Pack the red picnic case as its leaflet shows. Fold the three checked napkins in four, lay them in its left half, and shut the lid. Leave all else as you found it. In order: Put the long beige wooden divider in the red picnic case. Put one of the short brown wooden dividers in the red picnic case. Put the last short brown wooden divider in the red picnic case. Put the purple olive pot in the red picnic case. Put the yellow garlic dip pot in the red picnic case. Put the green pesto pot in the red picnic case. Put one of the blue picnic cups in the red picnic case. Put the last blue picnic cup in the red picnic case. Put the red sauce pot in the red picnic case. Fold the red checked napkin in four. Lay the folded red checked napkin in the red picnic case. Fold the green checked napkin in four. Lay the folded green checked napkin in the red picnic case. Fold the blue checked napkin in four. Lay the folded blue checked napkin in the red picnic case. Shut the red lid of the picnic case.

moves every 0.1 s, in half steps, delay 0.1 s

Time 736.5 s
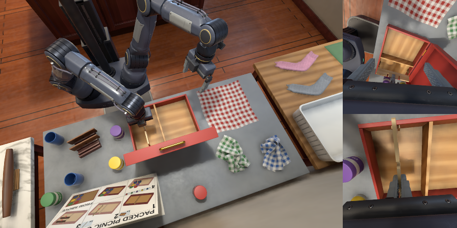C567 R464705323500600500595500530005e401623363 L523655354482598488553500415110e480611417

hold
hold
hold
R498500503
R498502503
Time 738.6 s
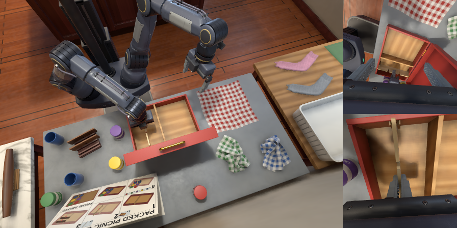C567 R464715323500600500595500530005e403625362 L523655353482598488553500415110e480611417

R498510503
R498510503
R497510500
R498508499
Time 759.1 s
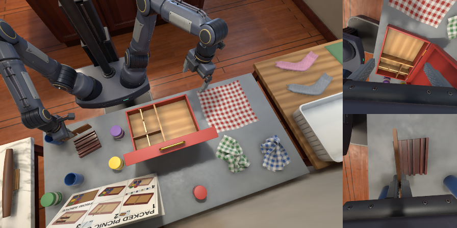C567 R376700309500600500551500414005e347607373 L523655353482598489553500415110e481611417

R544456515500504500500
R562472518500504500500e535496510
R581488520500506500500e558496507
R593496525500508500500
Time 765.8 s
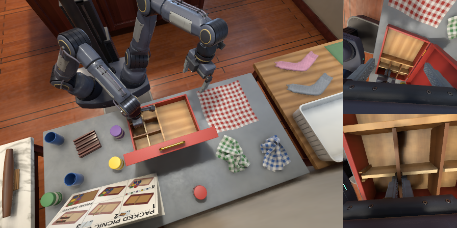C567 R456721330500600500529500404023e407624378 L523655353482598489553500415110e480611417

hold
R497496500
R497492500
R499480502
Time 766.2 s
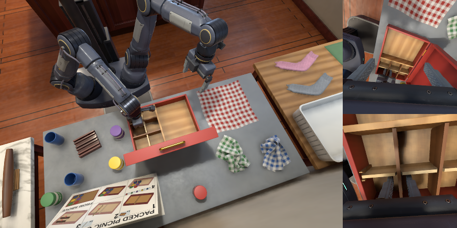C567 R456721330500600500529500404028e407624378 L523655353482598488553500415110e480611417

R499466502500500500540
R497450500500500500540
R496436502500498500540
R493432499500496500540
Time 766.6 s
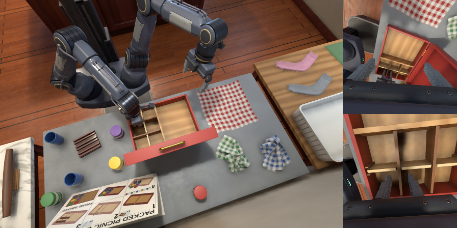C567 R456711330500600500530500405051e403621380 L523655353482598489553500415110e480611417

R488436496500492500530
R479450491500484500500
R469466488500478500500
R461482485500472500500
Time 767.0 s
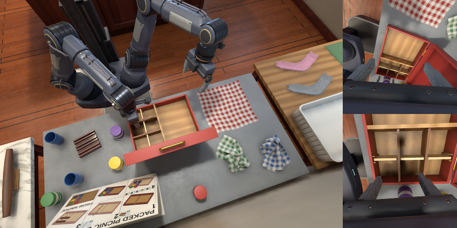C567 R452700328500600500540500408081e397617379 L523655353482598488553500415110e480611417

R456492481500468500500
R455498480500466500500
R455498480500464500500
R455498480499466502500
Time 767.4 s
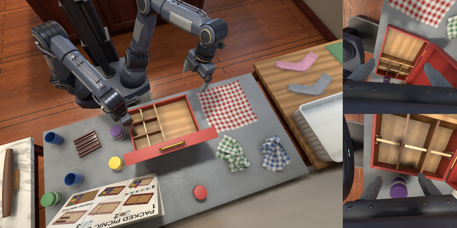C567 R443699324500600500562500421081e389614375 L523655353482598488553500415110e480611417

R455498480499466502500
R453500479500466500500
R455500480500466500500
R456506481500468500500
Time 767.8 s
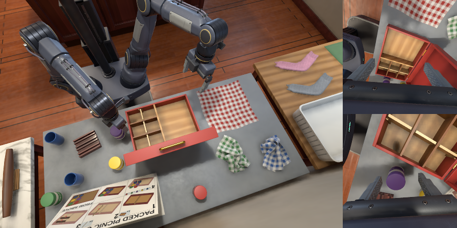C567 R434699319500600500580500440081e382611371 L523655353482598488553500415110e480611417

R464512484500474500500
R473524489500480500500
R482534494500486500500
R488542496
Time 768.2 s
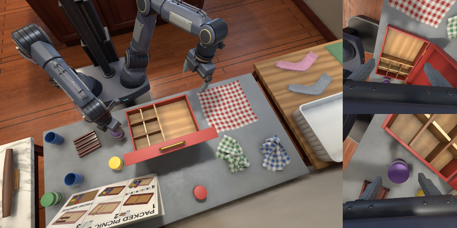C567 R428704316500600500588500453081e380611368 L523655353482598488553500415110e480611417

R493544499
R498540503
R499534502500500500500
R497524500
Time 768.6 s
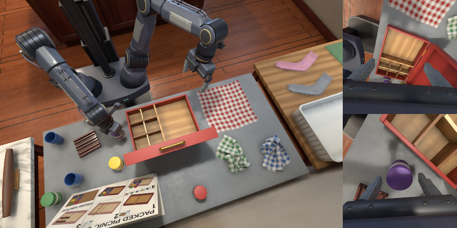C567 R427713316500600500589500454081e383613365 L523655354482598488553500415110e480611417

R497516500
hold
R499502502
hold
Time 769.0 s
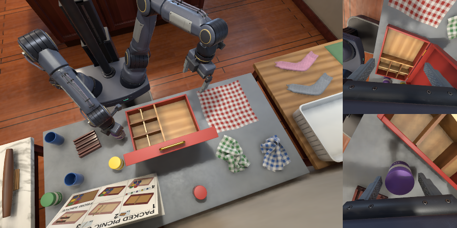C567 R427716316500600500589500454081e384613365 L523655353482598488553500415110e480611417

hold
R497498500500500500471
hold
hold
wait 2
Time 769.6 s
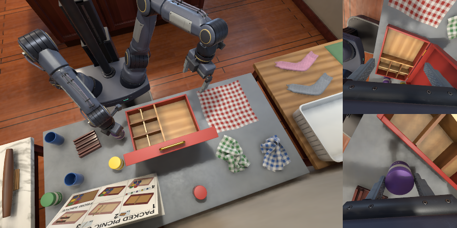C567 R427716316500600500589500454058e384613365 L523655353482598488553500415110e480611417

hold
hold
R499500502500500500492
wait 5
R499492502
R499484502
R497466500
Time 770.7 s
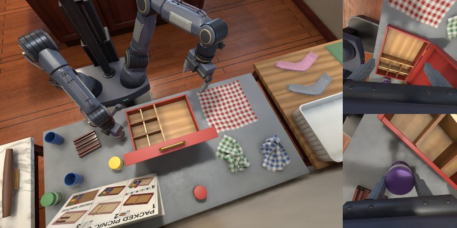C567 R427714316499600500589501454057e384613365 L523655353482598489553500415110e480611417

R496450502
R499432502e478488521
R499420502e478488521
R509416505
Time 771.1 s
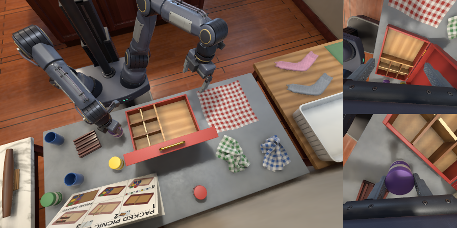C567 R427701316500600500589500454057e379611369 L523655354482598489553500415110e480611417

R521424506
R541442509
R560460514
R579480519498500499500
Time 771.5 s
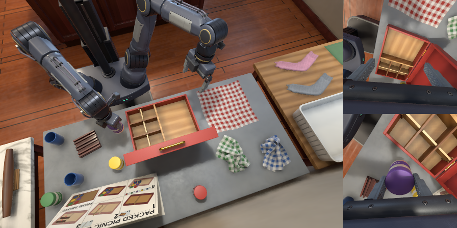C567 R436688318499600500589501454057e381611370 L523655353482598489553500415110e480611417

R591492520
R595496521
R594498520
R591502520
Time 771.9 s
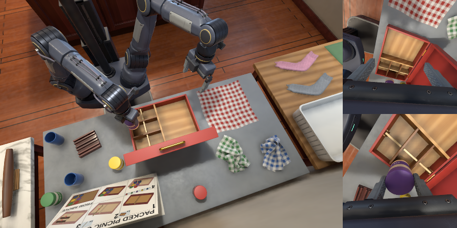C567 R457687322499600500589500453057e395617370 L523655353482598489553500415110e480611417

R582506519
R566516516
R545528510
R525540504
